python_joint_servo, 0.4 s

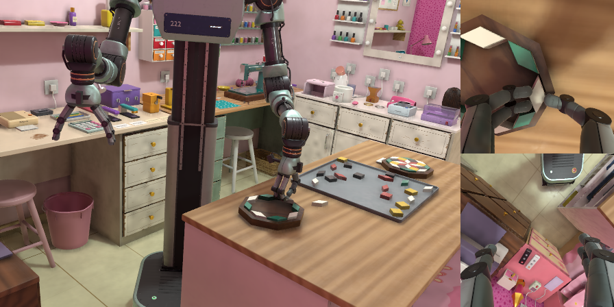R joints 29 7 85 7 -114 -91, 552 -283 242, 0 0 -100, 0 100 0, 126, tips 0 -75 146, 12 74 147, -12 74 147. L joints 3 12 82 12 -85 -44, 429 318 35, 0 0 -100, -73 68 0, 16, tips 0 18 130, 12 -15 131, -12 -15 131. Torso joints 931. Base. Camera 1719 21 629, -94 8 -33, 5 100 8
right.servo_j([0.502, 0.120, 1.486, 0.115, -1.989, -1.583])
right.gripper.move(0.126)
right.move_thumb(0.000, -0.075, 0.146)
right.move_index(0.012, 0.074, 0.147)
right.move_middle(-0.012, 0.074, 0.147)
left.servo_j([0.048, 0.204, 1.427, 0.203, -1.475, -0.776])
left.gripper.move(0.016)
left.move_thumb(0.000, 0.018, 0.130)
left.move_index(0.012, -0.015, 0.131)
left.move_middle(-0.012, -0.015, 0.131)
torso.move(0.931)
base.move(0.000, 0.000, 0.000)

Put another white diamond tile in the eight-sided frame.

left.servo_j([0.046, 0.204, 1.406, 0.204, -1.450, -0.781])
left.gripper.move(0.001)
left.move_thumb(0.000, 0.009, 0.125)
left.move_index(0.012, -0.008, 0.128)
left.move_middle(-0.012, -0.008, 0.128)
